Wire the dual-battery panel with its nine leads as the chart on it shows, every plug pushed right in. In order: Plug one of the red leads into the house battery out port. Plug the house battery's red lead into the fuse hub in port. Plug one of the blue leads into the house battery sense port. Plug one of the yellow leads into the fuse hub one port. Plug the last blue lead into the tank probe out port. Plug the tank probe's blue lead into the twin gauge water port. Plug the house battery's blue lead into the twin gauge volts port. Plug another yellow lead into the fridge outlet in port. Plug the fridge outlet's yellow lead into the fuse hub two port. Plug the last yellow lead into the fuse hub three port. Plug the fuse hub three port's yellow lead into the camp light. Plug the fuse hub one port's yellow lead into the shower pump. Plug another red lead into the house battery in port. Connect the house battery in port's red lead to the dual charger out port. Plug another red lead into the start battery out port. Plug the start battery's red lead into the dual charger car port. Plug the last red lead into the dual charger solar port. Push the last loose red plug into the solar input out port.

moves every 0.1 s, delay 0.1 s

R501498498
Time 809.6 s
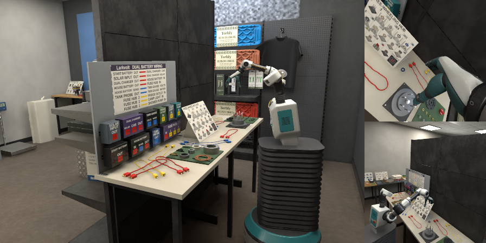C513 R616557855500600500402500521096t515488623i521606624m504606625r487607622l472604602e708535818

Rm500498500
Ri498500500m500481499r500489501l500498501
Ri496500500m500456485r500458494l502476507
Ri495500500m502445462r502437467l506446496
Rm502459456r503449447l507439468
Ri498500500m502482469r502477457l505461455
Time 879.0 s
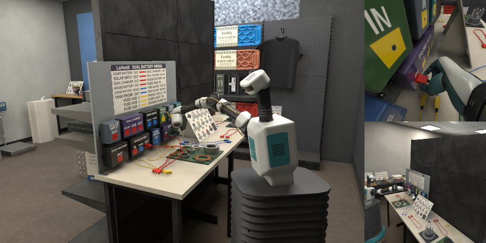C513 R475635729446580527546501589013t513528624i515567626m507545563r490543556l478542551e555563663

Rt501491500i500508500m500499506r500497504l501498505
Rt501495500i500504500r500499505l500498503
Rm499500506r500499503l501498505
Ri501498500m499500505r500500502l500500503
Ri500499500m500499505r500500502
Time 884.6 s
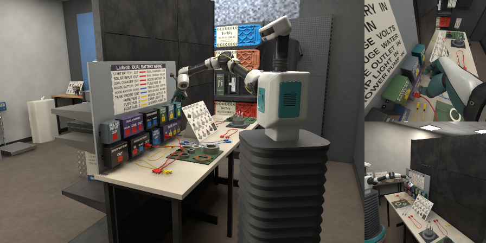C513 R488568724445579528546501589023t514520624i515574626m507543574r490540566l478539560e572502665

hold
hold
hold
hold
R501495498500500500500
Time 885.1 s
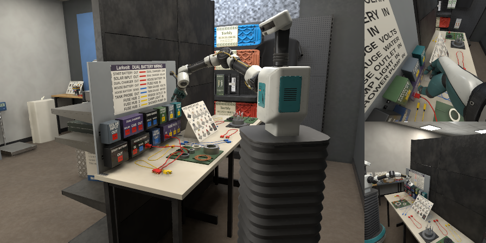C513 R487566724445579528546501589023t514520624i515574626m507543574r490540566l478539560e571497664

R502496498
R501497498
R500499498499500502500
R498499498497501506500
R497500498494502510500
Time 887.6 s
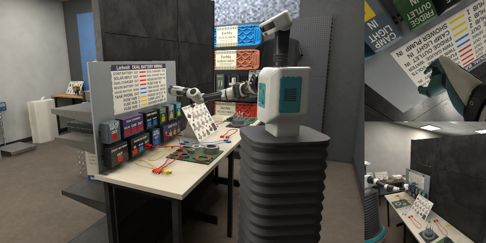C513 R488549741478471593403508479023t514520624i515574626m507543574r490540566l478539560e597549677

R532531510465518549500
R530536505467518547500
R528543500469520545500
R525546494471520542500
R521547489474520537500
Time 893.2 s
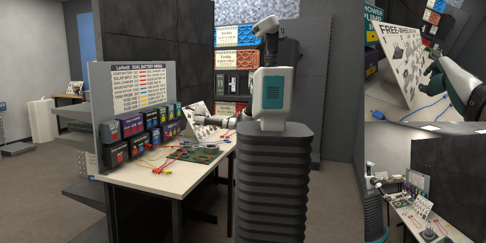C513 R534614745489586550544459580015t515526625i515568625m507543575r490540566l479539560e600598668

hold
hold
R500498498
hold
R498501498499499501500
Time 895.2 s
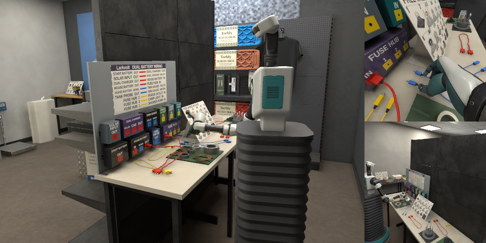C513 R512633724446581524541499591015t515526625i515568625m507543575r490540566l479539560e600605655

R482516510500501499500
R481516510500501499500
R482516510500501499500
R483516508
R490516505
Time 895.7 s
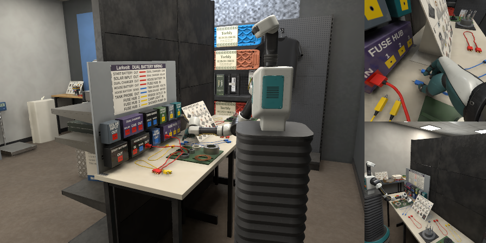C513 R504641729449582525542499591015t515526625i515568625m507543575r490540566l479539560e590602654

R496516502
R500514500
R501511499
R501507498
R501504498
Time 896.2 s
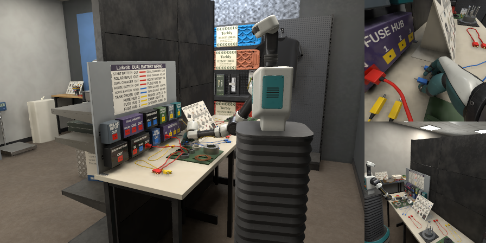C513 R502649730449582525542499591015t515526625i515568625m507543575r490540566l479539560e584600654

hold
R501499499
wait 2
R501498499501498502500t500506500i500496500
R501498500501496504500
R502498499501496504500t500506500i500496500
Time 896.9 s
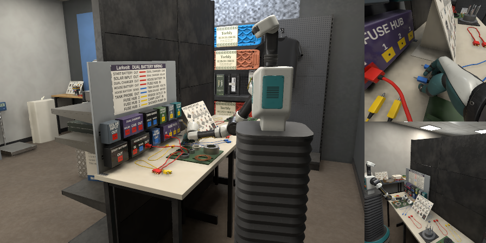C513 R502650730448581525542499591014t515527625i515567625m507543575r490540566l479539560e585601654

Rt500505500i501496500
R501498499t500505500i501496500
Rt500505500i501496500
Rt500505500i500496500
Rt500505499i500496499
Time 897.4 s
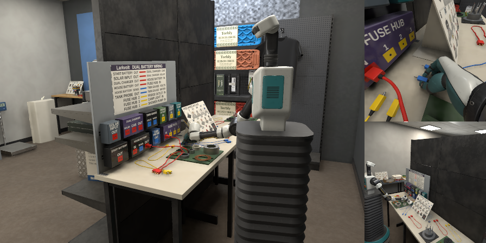C513 R502650730444579524538500592003t515535625i516562625m507543575r490540566l479539560e587602654

Rt501513495i502487495m500500497r500500498l500500498
Rt502521491i503479491r500500497
Rt502523489i504478490m500500497l501500497
Rt502524490i504478491m500500497r500500497
R500494498m500500497r500500497l501501497
R500490498t503523491m500500497
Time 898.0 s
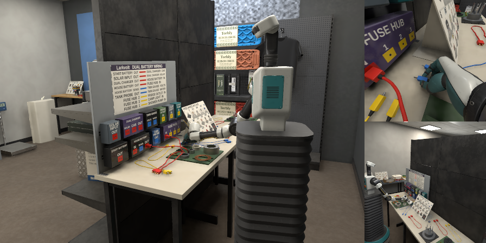C513 R502650730444579524538500592000t515537624i517560625m507543571r490540563l479539557e587601654

R501485499m500500497r500500497l500500498
R501482499m500500497l500500498
R501480499m500500497r500501497l500500498
R500482499
R500487499t504522491m500500497l500501498
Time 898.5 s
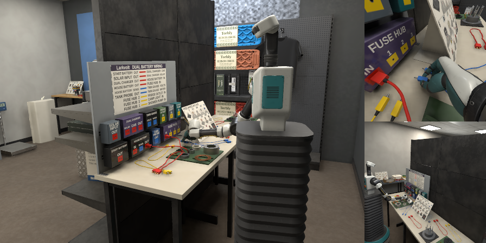C513 R502644730444579524538500592000t514537624i516560625m507544566r490541559l479540553e589602655

Rm500501498r499501498
hold
hold
R500490499
R501481499500500499500
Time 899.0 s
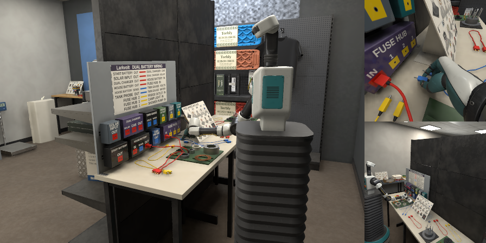C513 R502641730444580524538500592000t515537624i516560625m507545563r490542556l478541551e589602655

R505468499502501497500
R510461498504503494500
R517452497508507490500
R523446497512510486500
R526441495513513486500
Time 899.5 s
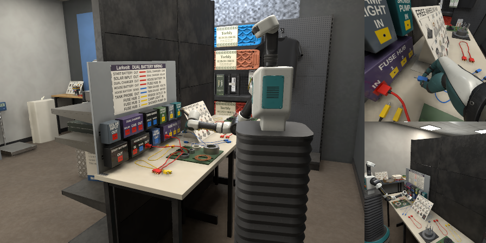C513 R507625730453582532543489590000t515537624i516560625m507545563r490542556l478541551e590601656

R526440495513514488500
R524440494513515491500
R523440494513515493500
R521439494512514495500
R519438494512514497500
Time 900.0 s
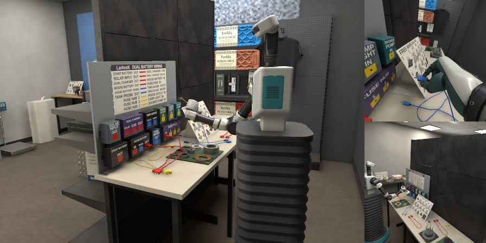C513 R519596729477578558558463573000t515537624i516560625m507545563r490542556l478541551e585600656

R517437494511513499500
R515437494511512500500
R514436495511511501500
R512436496510510502500
R511436497509509503500
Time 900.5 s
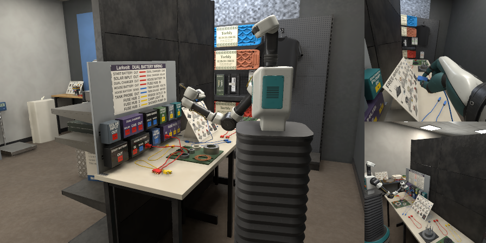C513 R527566728491567574571452552000t515537624i516560625m507545563r490542556l478541551e576594658

R509436497508507503500
R508436498507506502500
R508434498506505502500t505522491m500501499r500501500l500501500
R508435498503505501500
R507435498500504500500
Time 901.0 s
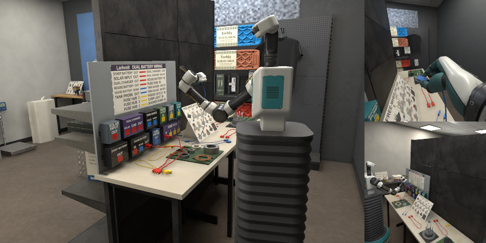C513 R531535728497557582578450538001t515537624i516560625m507545563r490542556l478542551e564582663

R507435498497502499500
R507434498496500499500
R508433497495499500500
R509433497494497502500
R510434495495495503500
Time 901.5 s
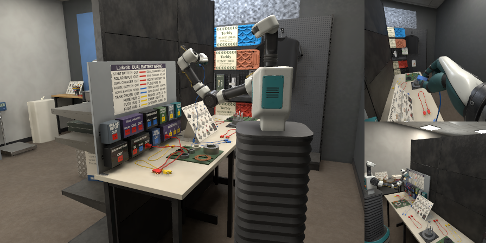C513 R534504727499563578578452540001t517537624i516560625m507546563r490543556l478542551e550559666

R510434494496493504500
R511435493499491505500
R512435493501490505500
R512437492504490505500t502522491
R511438492506490505500
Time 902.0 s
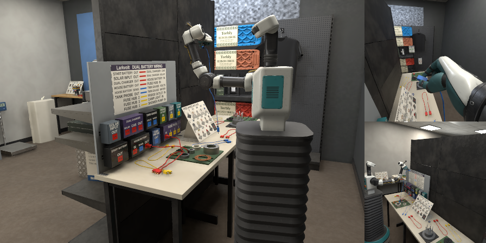C513 R538473725485566574575459552001t517537624i516560625m507546563r490543556l478542551e543530664

R511441491507490506500
R511446492508491506500
R511450492509492505500
R510455492509493504500
R509462491508494504500
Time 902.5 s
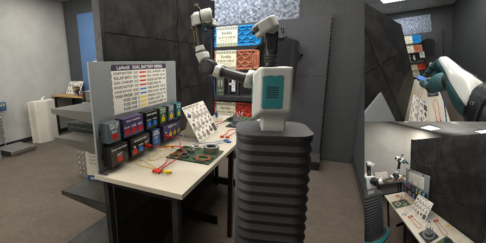C513 R543446722468554578570459558001t517537624i516560625m507546563r490543556l478542551e543510659

R509467492507495504500
R508472493506496503500t501522491i504477490
R508476493505497502500
R507480494504497502500
R506484494504498502500
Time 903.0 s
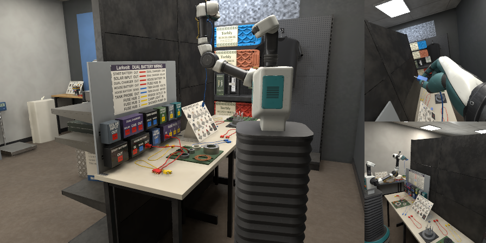C513 R546432720460545580568457559001t516537624i516560625m507546563r490543556l478542551e545500656

R504490496
hold
hold
hold
hold
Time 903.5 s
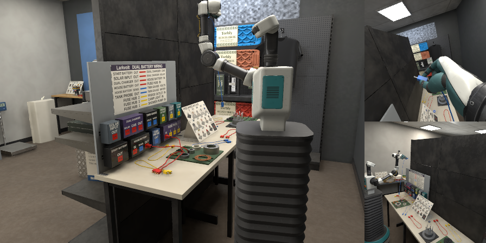C513 R547429719458542580568456559001t516537624i516560625m507546563r490543556l478542551e546498655

hold
hold
R502499497
R501499497500499500500
R501498497
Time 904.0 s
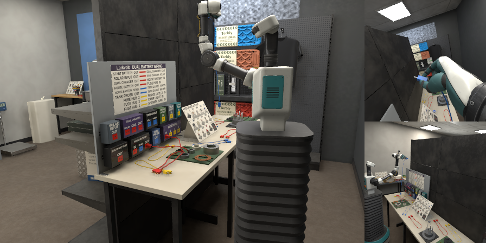C513 R547429719458542580568456559001t516537624i516560625m507546563r490543556l478542551e546498655

hold
hold
hold
hold
hold
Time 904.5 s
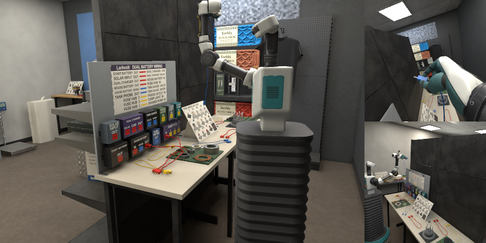C513 R547429719457542580567456559001t516537624i516560625m507546563r490543556l478542551e546498655

hold
hold
hold
hold
hold
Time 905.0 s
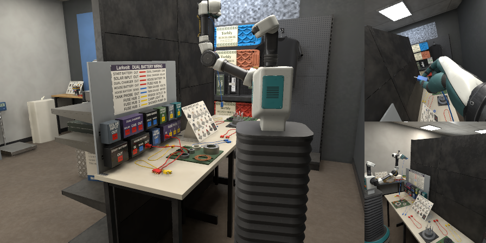C513 R547429719457542580567456559001t515537624i516560625m507546563r490543556l478542551e546498655

hold
B501503500
B503509500
B505519500
B507528500
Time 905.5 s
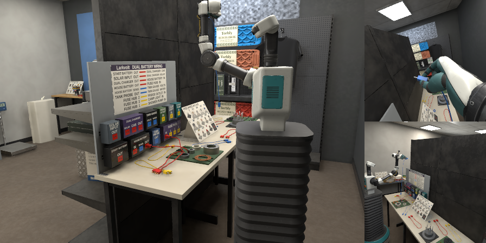C513 R546429718457543580568456559001t515537624i516560625m507546563r490543556l478542551e545498654

B509537500
B512544500
B514551500
B515557500
B516561500
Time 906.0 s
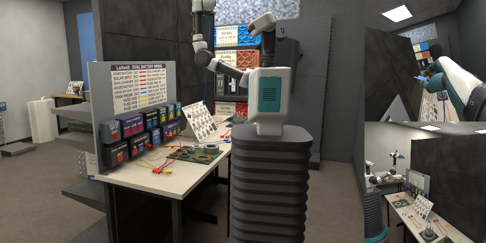C513 R535429695457542580567456559001t515537624i516560625m507546563r490543556l478542551e535498634

B517565499
B518567499
B518569500
B518569500
B518569500
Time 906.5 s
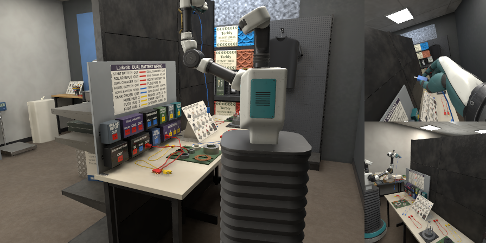C513 R519429663457542580567456559001t515537624i516560625m507546563r490543556l478542551e520498603

B517565500
B516562500
B515556500
B513550500
B511544500
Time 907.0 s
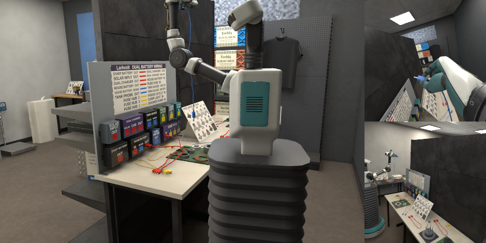C513 R504429633458542580568456559001t515537624i516560625m507546563r490543556l478542551e504498573

B509535500
B507526500
B505518500
B503509500
hold
